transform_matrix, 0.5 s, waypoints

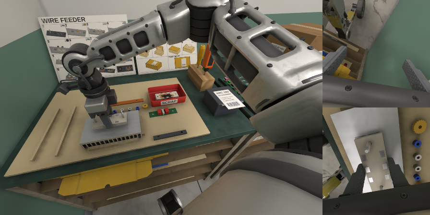R 434 -23 82, 0 0 -100, 95 -30 0, 43. L 20 375 246, 0 0 -100, 0 100 0, 110. Base. Head -30 45. Camera 110 -41 408, 61 -36 -70, -51 -86 0
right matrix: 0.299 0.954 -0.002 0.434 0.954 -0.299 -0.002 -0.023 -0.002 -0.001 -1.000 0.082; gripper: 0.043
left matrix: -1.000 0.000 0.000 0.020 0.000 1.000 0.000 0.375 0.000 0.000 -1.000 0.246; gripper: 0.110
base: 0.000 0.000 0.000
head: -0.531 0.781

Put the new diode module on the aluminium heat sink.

right matrix: 0.299 0.954 -0.002 0.433 0.954 -0.299 -0.001 -0.022 -0.002 -0.002 -1.000 0.067; gripper: 0.058
